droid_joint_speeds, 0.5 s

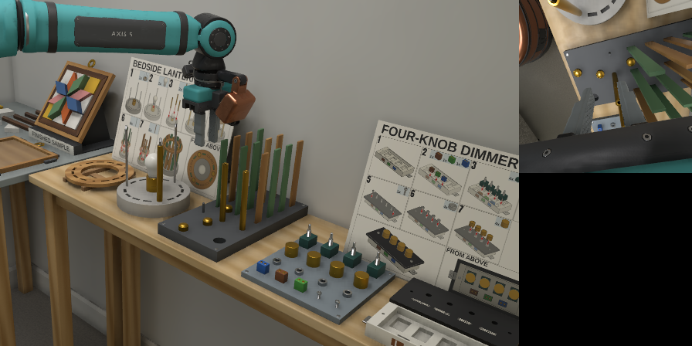R joints 34 8 84 1 87 66, 628 -381 215, 0 1 -100, 98 -18 0, 32. Camera -410 -1042 619, 83 42 -36, 47 -88 7

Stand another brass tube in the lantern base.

[0.07, 0.07, 0.10, 0.00, -0.16, -0.09, 0.71]
